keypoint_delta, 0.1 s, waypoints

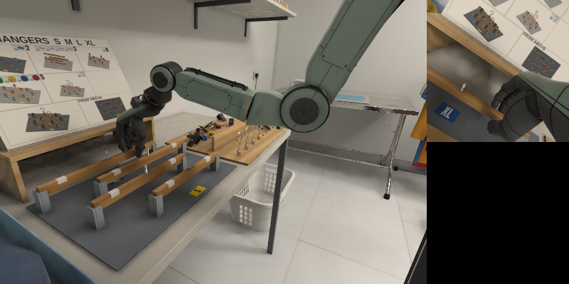R -244 285 670, -5 100 -3, -84 -3 53, 24, tips 19 34 149, 31 78 150, 8 77 150, -13 48 80. Base. Camera 346, 1 36 93, 100 -2 0

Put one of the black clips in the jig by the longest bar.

R500474500503499498496499502t500500500m500500500r500500500 B500500499
